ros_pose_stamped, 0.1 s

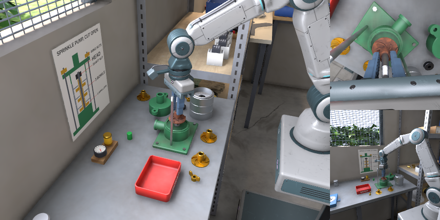R 523 184 117, 0 0 -100, 73 -69 0, 20. Base. Camera 303 912 629, 28 -78 -56, -94 -34 1
pose: {position: {x: 0.5229, y: 0.1840, z: 0.1167}, orientation: {x: 0.918, y: 0.397, z: 0.002, w: 0.000}}
gripper: {position: 0.0200}
base: {forward: 0.0000, left: 0.0000, turn_left: 0.000}

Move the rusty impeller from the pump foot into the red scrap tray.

pose: {position: {x: 0.5222, y: 0.1843, z: 0.1746}, orientation: {x: 0.918, y: 0.397, z: 0.001, w: 0.000}}
gripper: {position: 0.0000}
